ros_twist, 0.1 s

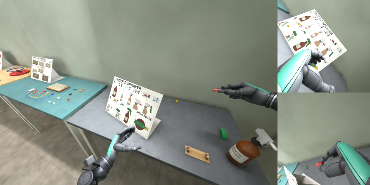R 498 -352 1203, 35 89 -29, 93 -36 0, 0, tips 16 37 124, 16 56 126, 6 45 64, -10 42 58, -22 41 52. L 351 40 1020, 36 -93 -1, -93 -36 0, 82, tips 15 2 124, 21 -95 125, 4 -95 125, -12 -96 122, -28 -96 107. Base. Camera 98 6 1444, 83 6 -56, 7 -100 0

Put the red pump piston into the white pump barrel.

right_twist: {linear: {x: 0.000, y: 0.000, z: 0.000}, angular: {x: 0.00, y: 0.00, z: 0.00}}
right_gripper: {position: 0.000}
right_thumb: {thumb_x: 0.000, thumb_y: 0.000, thumb_z: 0.000}
right_index: {index_x: 0.000, index_y: 0.000, index_z: 0.000}
right_middle: {middle_x: 0.000, middle_y: 0.000, middle_z: 0.000}
right_ring: {ring_x: 0.000, ring_y: 0.000, ring_z: 0.000}
right_little: {little_x: 0.000, little_y: 0.000, little_z: 0.000}
left_twist: {linear: {x: 0.000, y: 0.000, z: 0.000}, angular: {x: 0.00, y: 0.00, z: 0.00}}
left_gripper: {position: 0.082}
left_thumb: {thumb_x: 0.000, thumb_y: 0.000, thumb_z: 0.000}
left_index: {index_x: 0.000, index_y: 0.000, index_z: 0.000}
left_middle: {middle_x: 0.000, middle_y: 0.000, middle_z: 0.000}
left_ring: {ring_x: 0.000, ring_y: 0.000, ring_z: 0.000}
left_little: {little_x: 0.000, little_y: 0.000, little_z: 0.000}
cmd_vel: {linear: {x: 0.009, y: -0.025}, angular: {z: -0.14}}
